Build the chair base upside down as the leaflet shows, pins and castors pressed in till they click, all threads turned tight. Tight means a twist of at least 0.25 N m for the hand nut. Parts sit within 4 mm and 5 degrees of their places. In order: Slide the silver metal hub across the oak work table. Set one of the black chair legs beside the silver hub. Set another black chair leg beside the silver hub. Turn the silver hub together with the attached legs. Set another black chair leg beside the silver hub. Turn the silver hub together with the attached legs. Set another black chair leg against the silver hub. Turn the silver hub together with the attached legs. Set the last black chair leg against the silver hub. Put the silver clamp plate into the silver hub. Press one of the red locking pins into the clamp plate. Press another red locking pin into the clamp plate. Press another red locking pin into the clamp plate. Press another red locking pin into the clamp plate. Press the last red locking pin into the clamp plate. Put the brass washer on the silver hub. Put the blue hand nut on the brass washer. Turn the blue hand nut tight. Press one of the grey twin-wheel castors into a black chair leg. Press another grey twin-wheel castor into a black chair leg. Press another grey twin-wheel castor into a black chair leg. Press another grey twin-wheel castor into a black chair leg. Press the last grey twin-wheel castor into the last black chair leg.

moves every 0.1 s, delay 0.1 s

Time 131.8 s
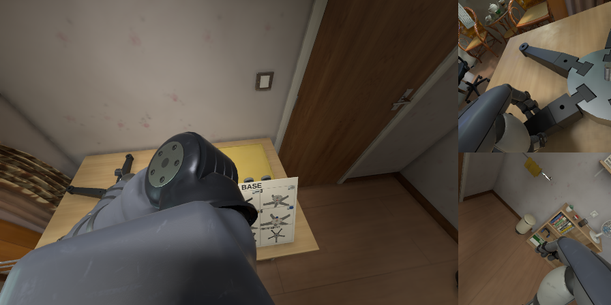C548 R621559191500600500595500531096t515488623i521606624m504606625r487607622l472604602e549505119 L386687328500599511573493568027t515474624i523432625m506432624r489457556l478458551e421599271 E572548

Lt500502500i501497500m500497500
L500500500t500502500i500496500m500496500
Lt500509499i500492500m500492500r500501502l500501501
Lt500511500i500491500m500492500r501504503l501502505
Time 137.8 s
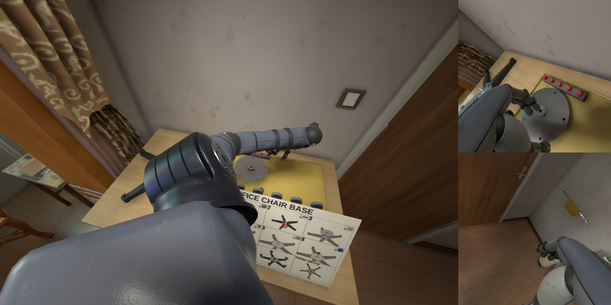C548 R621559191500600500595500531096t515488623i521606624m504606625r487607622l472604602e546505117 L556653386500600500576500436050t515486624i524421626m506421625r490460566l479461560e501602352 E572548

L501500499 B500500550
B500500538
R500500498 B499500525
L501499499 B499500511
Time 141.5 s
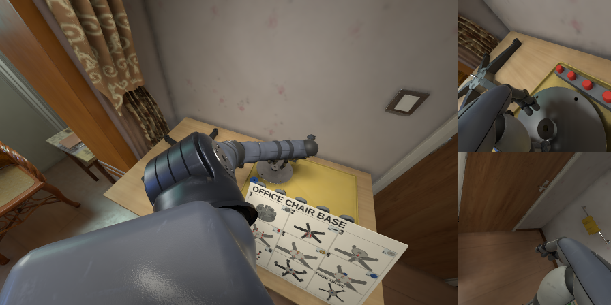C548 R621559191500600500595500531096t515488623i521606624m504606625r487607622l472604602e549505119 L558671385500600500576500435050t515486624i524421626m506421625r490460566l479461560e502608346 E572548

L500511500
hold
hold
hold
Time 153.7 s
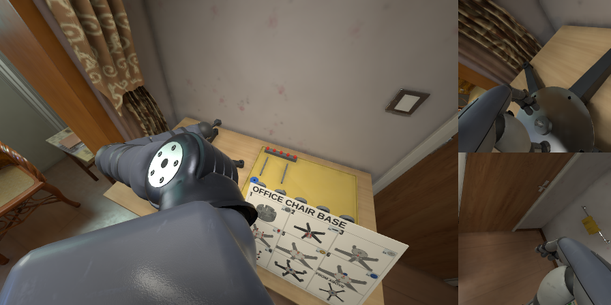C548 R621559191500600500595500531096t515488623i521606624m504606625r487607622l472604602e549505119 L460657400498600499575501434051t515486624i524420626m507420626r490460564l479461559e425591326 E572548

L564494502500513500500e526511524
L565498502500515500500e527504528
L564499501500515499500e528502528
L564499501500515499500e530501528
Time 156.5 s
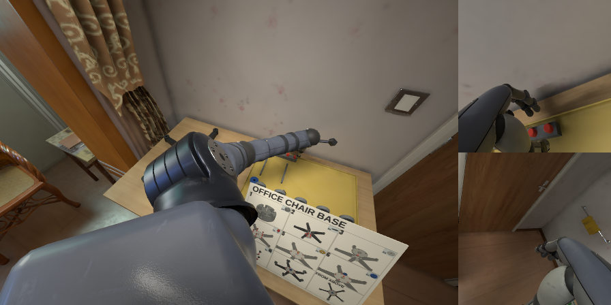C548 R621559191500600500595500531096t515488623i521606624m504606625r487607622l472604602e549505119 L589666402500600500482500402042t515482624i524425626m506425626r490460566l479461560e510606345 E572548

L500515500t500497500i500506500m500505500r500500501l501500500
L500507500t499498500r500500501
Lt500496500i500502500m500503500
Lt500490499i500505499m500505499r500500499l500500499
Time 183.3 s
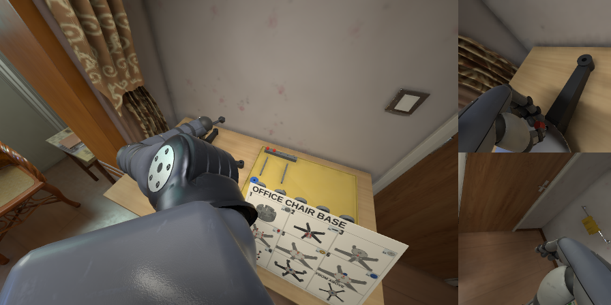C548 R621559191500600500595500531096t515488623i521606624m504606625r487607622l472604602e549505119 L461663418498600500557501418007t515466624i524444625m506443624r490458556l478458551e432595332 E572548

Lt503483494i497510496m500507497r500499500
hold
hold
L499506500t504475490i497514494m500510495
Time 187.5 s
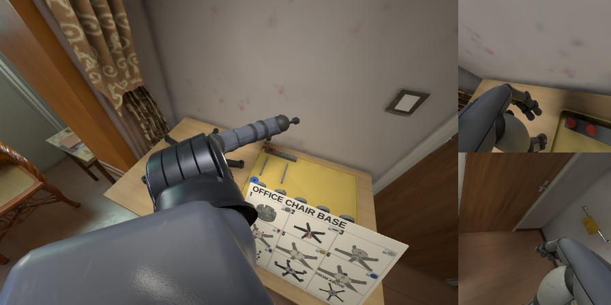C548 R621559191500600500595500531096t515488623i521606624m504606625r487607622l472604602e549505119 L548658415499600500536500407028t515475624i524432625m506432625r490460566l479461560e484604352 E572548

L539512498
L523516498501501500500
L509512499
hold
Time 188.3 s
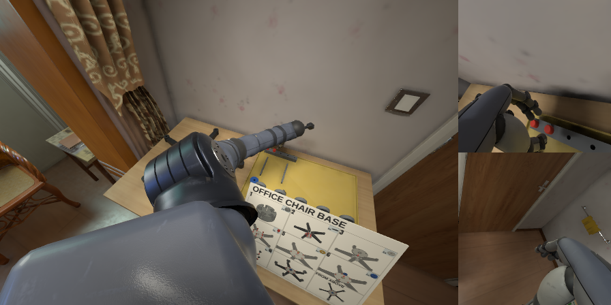C548 R621559191500600500595500531096t515488623i521606624m504606625r487607622l472604602e549505119 L563663414500600500533500406028t515475624i524432625m506432625r490460566l479461560e502606348 E572548

L499520500
L500521500
L501517500
L500509500
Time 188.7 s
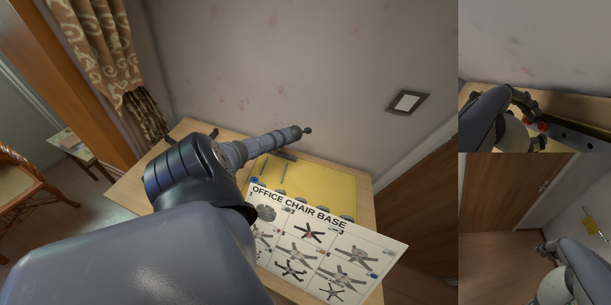C548 R621559191500600500595500531096t515488623i521606624m504606625r487607622l472604602e549505119 L563672414500600500533500406028t515475624i524432625m506432625r490460566l479461560e505607346 E572548

hold
hold
hold
Lt500496500i500504500m500505500
hold
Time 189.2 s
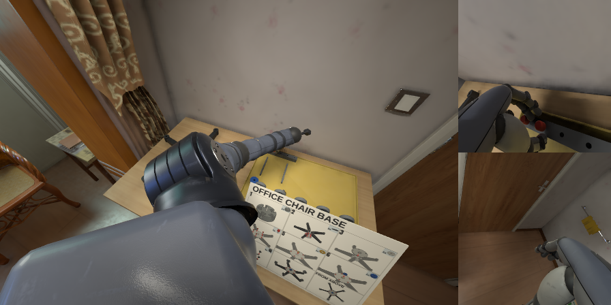C548 R621559191500600500595500531096t515488623i521606624m504606625r487607622l472604602e549505119 L563672414500600500533500406028t515475624i524432625m506432625r490460566l479461560e505607346 E572548

Li500504500m500505500
Lt500497500i500504500m500505500
Lt500497500i500504500m500505500
Lt500497500i500504500m500505500
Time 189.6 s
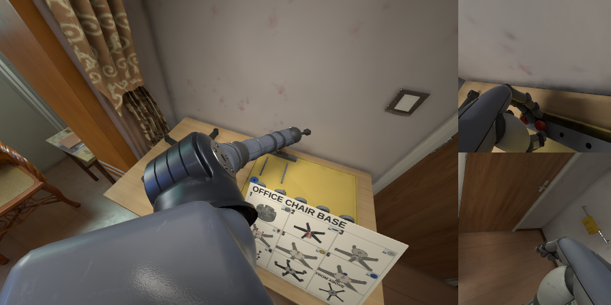C548 R621559191500600500595500531096t515488623i521606624m504606625r487607622l472604602e549505119 L563672414500600500533500406017t515470624i524437625m506438625r490460566l479461560e505607346 E572548

Lt500497500i500504500m500505500
Lt500497500i500504500m500505500
Lt500497500i500504500m500505500
Lt500501500i500505500m500500499
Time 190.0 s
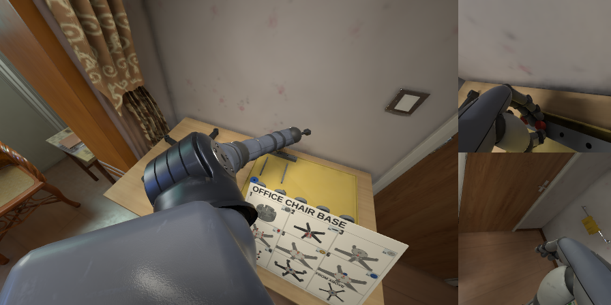C548 R621559191500600500595500531096t515488623i521606624m504606625r487607622l472604602e549505119 L563672414500600500533500406010t515468624i524442625m506444626r490460566l479461560e505607346 E572548

Lt500497500i499501500m500502499
Lt501490497i499503498m500505497r500499498l500499498
Lt502486496i498503498m499506498r500500497l501500497
Li499505498r500500497l501499497
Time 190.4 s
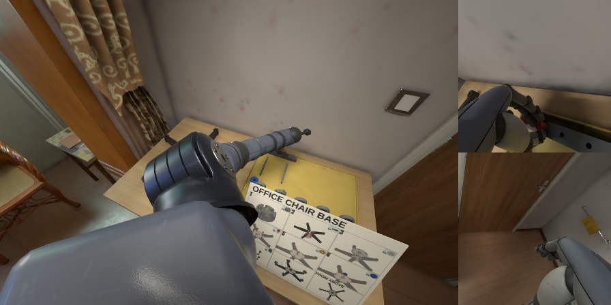C548 R621559191500600500595500531096t515488623i521606624m504606625r487607622l472604602e549505119 L563672414500600500533500406009t515467624i524443625m507445625r490460565l478461559e505607346 E572548

L500493500i499506498m499507497r500500497l501499497
L500480500t501489497i499507498r500500497
L491468499500499500500m500505498r500500497l500500498e479494510
L474462496500497500500r500500497l500500498e463493513
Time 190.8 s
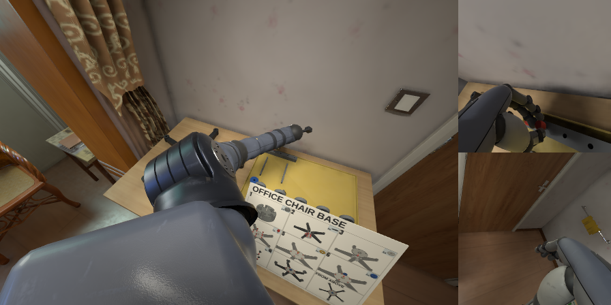C548 R621559191500600500595500531096t515488623i521606624m504606625r487607622l472604602e549505119 L563667414500600500533500406007t515466624i524443625m506446625r490460561l479460555e503607347 E572548

L457467492500494500500t500487496m500505498l500500498
L445479490499493500500t501486495i498508497m500506497r500499497l500499498
L439490489499492500500t501484495m500507497l500499498
L438496489499491500500i498509497r500499498l500499498
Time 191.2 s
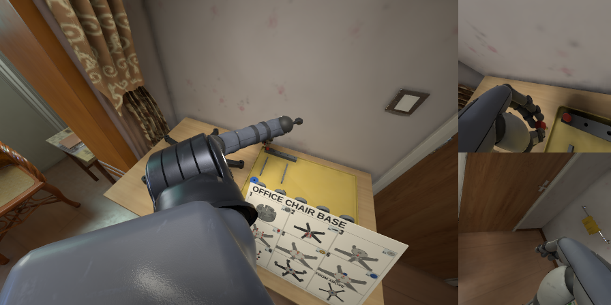C548 R621559191500600500595500531096t515488623i521606624m504606625r487607622l472604602e549505119 L544655411501600500541500409007t515466624i524443625m506446625r490459558l478459553e484605351 E572548

L437499488499490501500r500499499
L437500488500489501500r500499499l500499499e449491490
L437500489500489501500e451491486
L437500489499489501500e454493481
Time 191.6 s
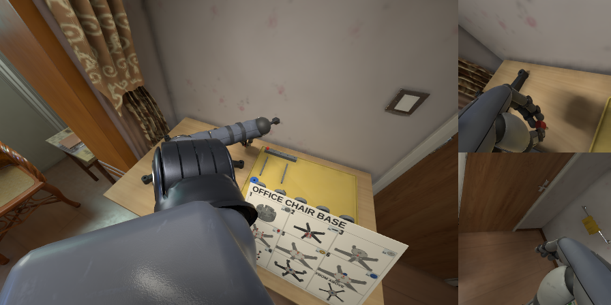C548 R621559191500600500595500531096t515488623i521606624m504606625r487607622l472604602e549505119 L518655406501600501554500416007t515466624i524443626m506446625r490458557l478458551e461602349 E572548

L436500488499489500500r499499499e456496476
L437500488500489500500e459497472
L437500488500489501500e463497470
L438500489500489501500e466495469
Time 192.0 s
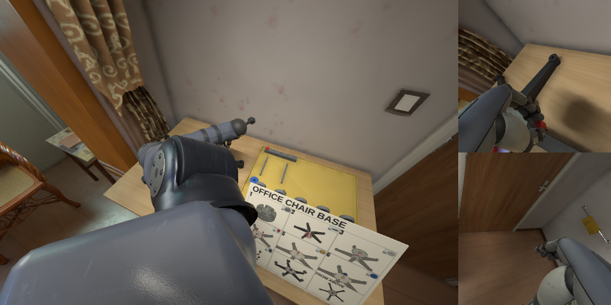C548 R621559191500600500595500531096t515488623i521606624m504606625r487607622l472604602e549505119 L491654401501600500567499425007t515466624i524443626m506446625r490457556l478458551e442600339 E572548

L438500489500490501500e469494468
L438500488500490501500e471494467
L438501488500490501500e474493466
L438502489500491500500e482502462
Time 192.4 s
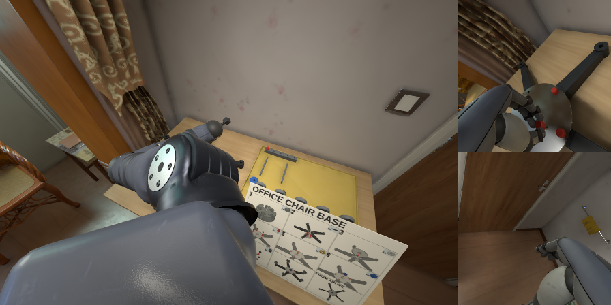C548 R621559191500600500595500531096t515488623i521606624m504606625r487607622l472604602e549505119 L461655396500600500578500438007t515466624i524443626m506446625r489457556l478458551e425597321 E572548

L442503490500492500500e491513459
L447506489500493501500t500486496r500499500e496514463
L458511491500495501500t500484494
L473516495500497501500
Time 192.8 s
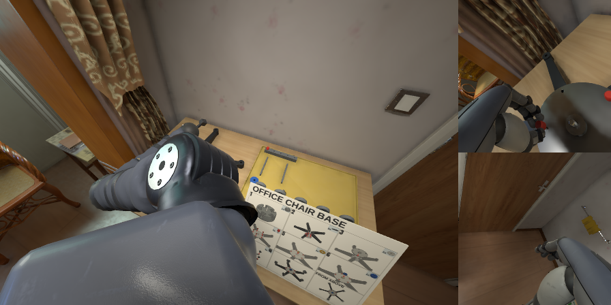C548 R621559191500600500595500531096t515488623i521606624m504606625r487607622l472604602e549505119 L438657392500600500584499446007t515466624i524443625m506446625r490457556l478458551e422601306 E572548

L486515498
L495508499500499500500
hold
hold
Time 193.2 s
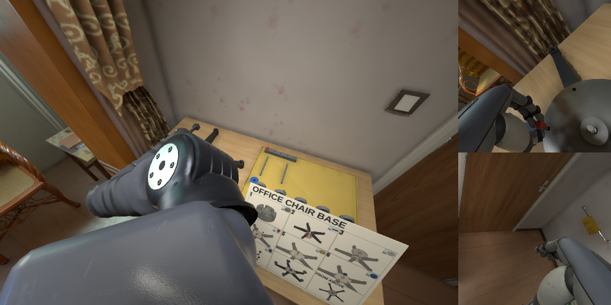C548 R621559191500600500595500531096t515488623i521606624m504606625r487607622l472604602e549505118 L435661391500600499585500447006t514466624i524443626m506445626r490457556l478458551e422601304 E572548

L500500499502500499500
L500501499504500498500
L500503499503500498500
L500504500
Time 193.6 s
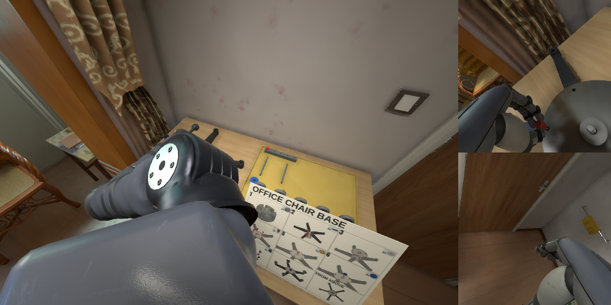C548 R621559191500600500595500531096t515488623i521606624m504606625r487607622l472604602e549505119 L435662391502600503585500447006t514466624i524443626m506445626r490457556l478458551e422602302 E572548

L500503500t502485495
L500503499
hold
L500504499
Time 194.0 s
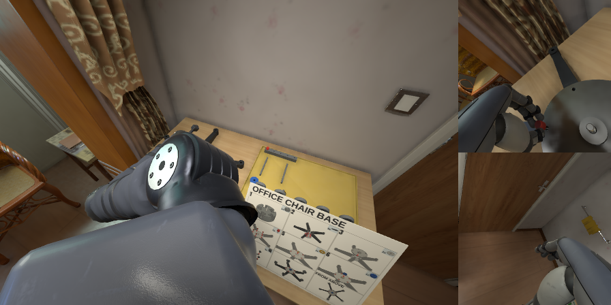C548 R621559191500600500595500531096t515488623i521606624m504606625r487607622l472604602e549505119 L435662391502600503585500447006t514466624i524443626m506446626r490457556l478458551e422602302 E572548

L500505499
L500507499
hold
hold
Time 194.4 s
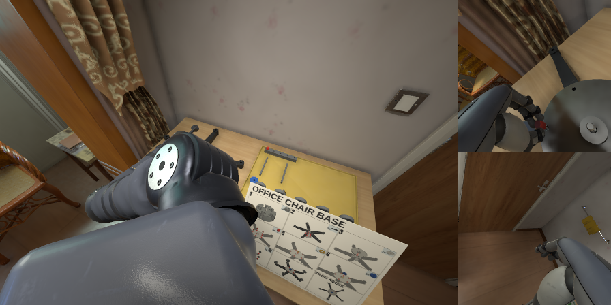C548 R621559191500600500595500531096t515488623i521606624m504606625r487607622l472604602e549505119 L435663391502600504585500447006t515465624i524443625m506446625r490457556l478458551e422603302 E572548

hold
L500500500
L500495500
L500495501
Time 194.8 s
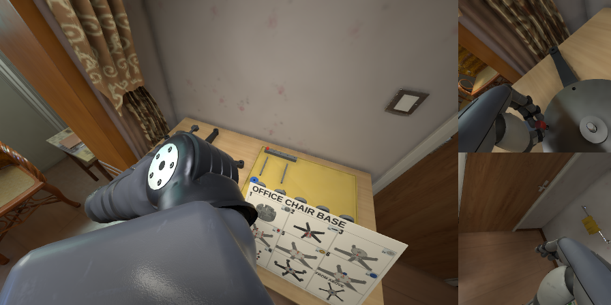C548 R621559191500600500595500531096t515488623i521606624m504606625r487607622l472604602e549505119 L435662390503600503585500447006t515466624i524443626m506446626r490457556l478458551e422603302 E572548

Lt501490497i498508497m500505497
hold
hold
L501499501497500503500i499507497m499505498
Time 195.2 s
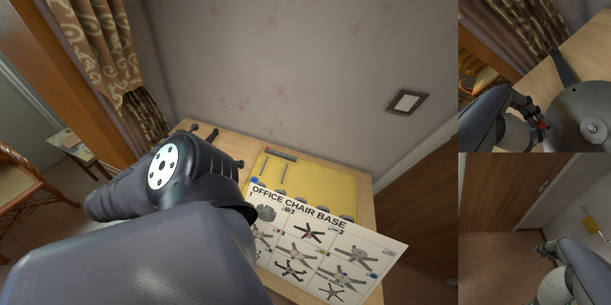C548 R621559191500600500595500531096t515488623i521606624m504606625r487607622l472604602e549505119 L435661390502600503585500447007t515466624i524443625m507445625r490457556l478458551e422602302 E572548

L501499503494500507500
L502500503492500508500
L502500503493500508500
L501499502496500505500
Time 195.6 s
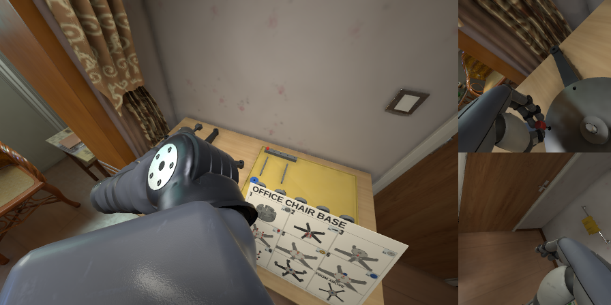C548 R621559191500600500595500531096t515488623i521606624m504606625r487607622l472604602e549505118 L435661391494600495585503447007t515466624i524443625m506446625r490457556l478458551e423602307 E572548

L501499500498500502500
hold
hold
L500502500501500499500
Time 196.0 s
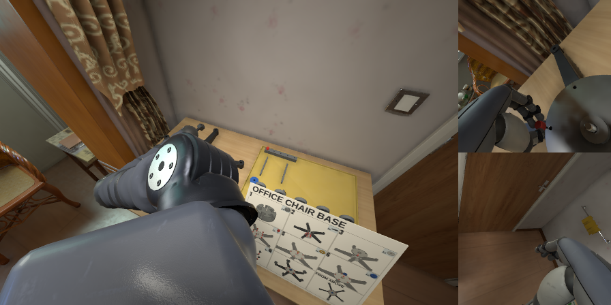C548 R621559191500600500595500531096t515488623i521606624m504606625r487607622l472604602e549505119 L435660391490599492585504447007t515466624i524443625m506446625r490457556l478458551e424601310 E572548

L500503500
L500503500501500499500
L500503500
L500503499e499498500
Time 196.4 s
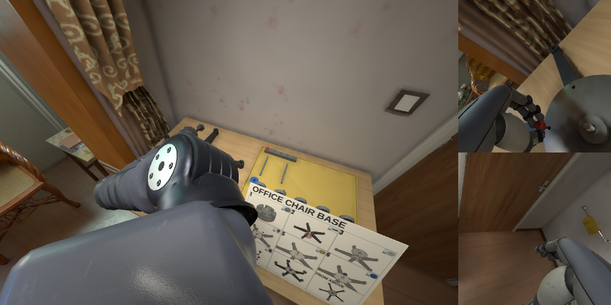C548 R621559191500600500595500531096t515488623i521606624m504606625r487607622l472604602e549505119 L435662391491599493585504447007t515466624i524443625m506446625r490457556l478458551e424602309 E572548

L500503499
L500502499
L500502499
L500502499
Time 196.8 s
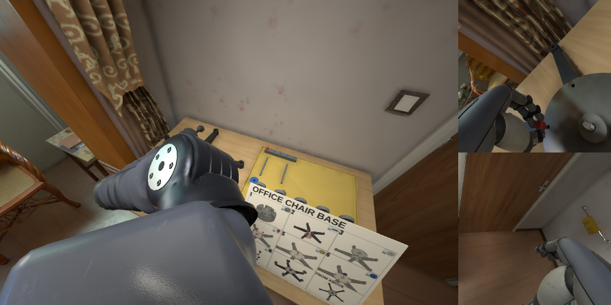C548 R621559191500600500595500531096t515488623i521606624m504606625r487607622l472604602e549505119 L435663391491599493585504447007t515466624i524443625m506446625r490457556l478458551e424602309 E572548

L500503500
L501503500
Lt501488497i498507498
Lt501489497m500504498
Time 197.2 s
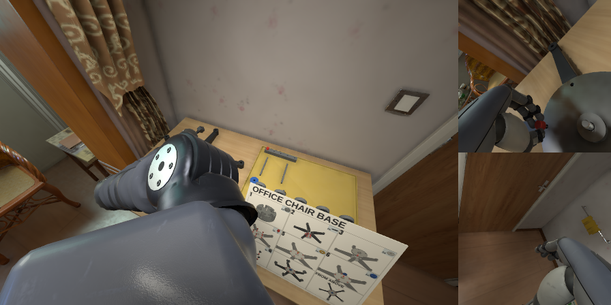C548 R621559191500600500595500531096t515488623i521606624m504606625r487607622l472604602e549505119 L435664391491599493585504447006t515466624i524443625m506446625r490457556l478458551e424602309 E572548

Lt502487496i498508497
Lt502486495i498509496m500505497
L499501500t502481493i497512495m500508496
L499504501497500500500t503476490i497514494m500510495
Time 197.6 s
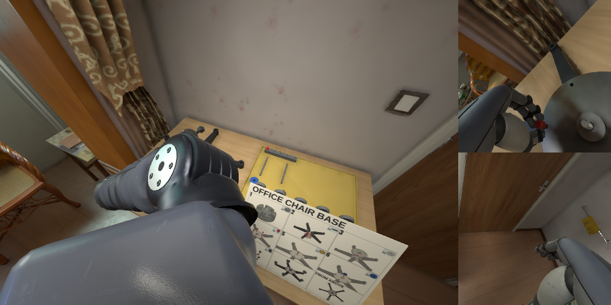C548 R621559191500600500595500531096t515488623i521606624m504606625r487607622l472604602e549505119 L435664391491599493585504447006t515466624i524443625m506446625r490457556l478458551e424602309 E572548

L499508501495500500500t503479492i497513495m500509496
L500513501496500500500t503476490i496514494m499510495
L500516501t503473489i496516494m498512494
L501513500t504472488i496517493
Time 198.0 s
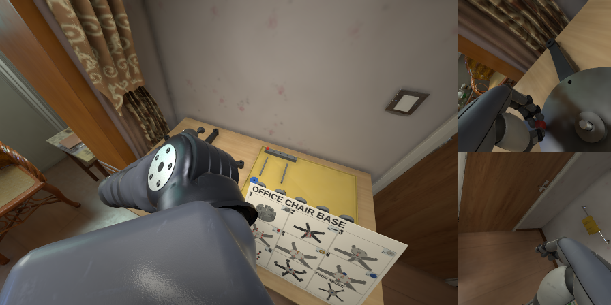C548 R621559191500600500595500531096t515488623i521606624m504606625r487607622l472604602e549505119 L435666391491599489585502447005t514465624i524443625m506446625r490457556l478458551e425602312 E572548

L500510499m500512494
L500502500
L500497500499500499500i495517492
L500496501
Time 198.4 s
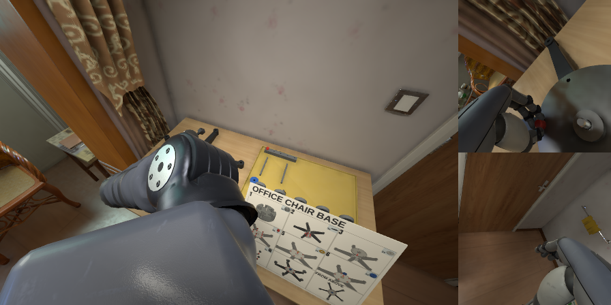C548 R621559191500600500595500531096t515488623i521606624m504606625r487607622l472604602e549505119 L435667391491599489585502447004t514464623i525443625m507447625r490457556l478458551e426603312 E572548

hold
hold
Li497520491m499508495
hold
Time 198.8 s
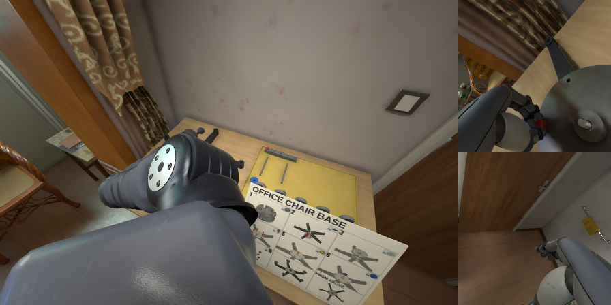C548 R621559191500600500595500531096t515488623i521606624m504606625r487607622l472604602e549505119 L435667391492599488585501447004t517464624i523441626m507449624r490457556l478458551e425603311 E572548

Lt501479492i498516494m499505497
Lt500493498i498505498m500502499
Lt500501500i499499500m500499500
Lt500502500i499498500m501498500
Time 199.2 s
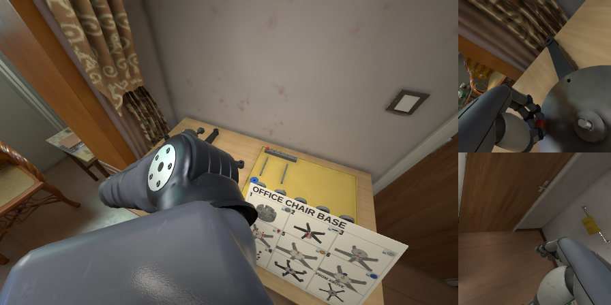C548 R621559191500600500595500531096t515488623i521606624m504606625r487607622l472604602e549505118 L435667391492599488585501447005t517465624i525441626m506448625r490457556l478458551e426603311 E572548

Lt500503500i499497500m500497500
Lt500504500i499496500m500496499
Lt499508500i499492499m500486499r500502503l501502503
Lt499505500i500495499m500485499r500501503l500501503
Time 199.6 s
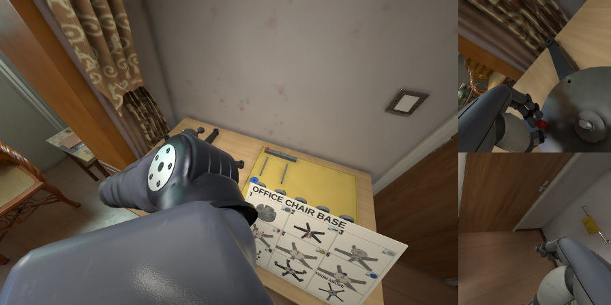C548 R621559191500600500595500531096t515488623i521606624m504606625r487607622l472604602e549505119 L435666391492599488585501447016t516470624i523435626m506442624r490457557l478458551e425603312 E572548

Li500499500m500486500r500502506l500501504
L500501499t499500500m500497501r500501503l500501502
L500499499m500502501r500500502l501502504
L500493499r500500502
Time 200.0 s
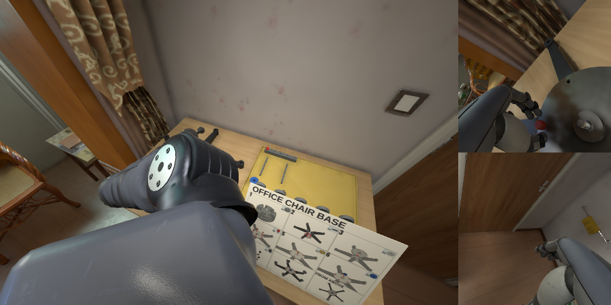C548 R621559191500600500595500531096t515488623i521606624m504606625r487607622l472604602e549505119 L435666391492599488585501447026t515473624i524433626m506430625r490459561l478460555e425603311 E572548

L499488500l501501503
L499491500m500501500r500500502
Lr500500502l500500502
Lr500500502
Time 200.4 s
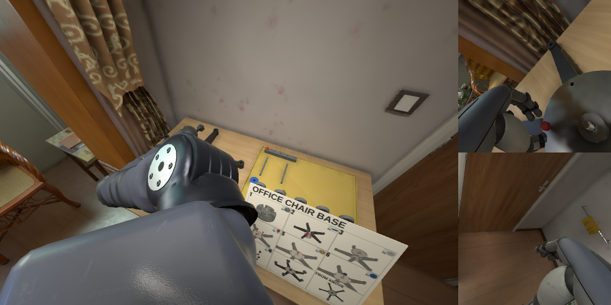C548 R621559191500600500595500531096t515488623i521606624m504606625r487607622l472604602e549505119 L435663391492599488585501447024t515473624i523434626m506433625r490459564l479461559e425602311 E572548

hold
Lt500497500i500505500m500504500r500501501
Lt500496500i500506500m500505500
Lt500496500i500506500
Lt500496500i500506499m500505500
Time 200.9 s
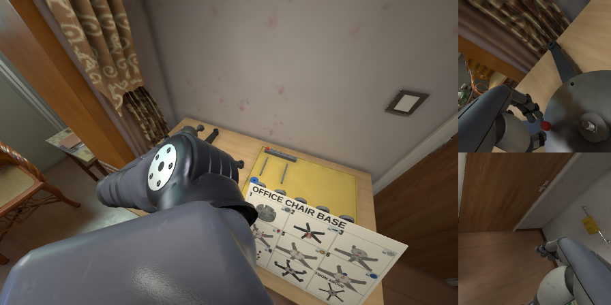C548 R621559191500600500595500531096t515488623i521606624m504606625r487607622l472604602e549505119 L435663391492599488585501447017t515470624i524438626m506437625r490460566l478461560e425602311 E572548

Lt500497500i500506499m500505500
Lt500497500i500505500m500505500
Lt500496500i500504500m500505500
Li500504500m500505500
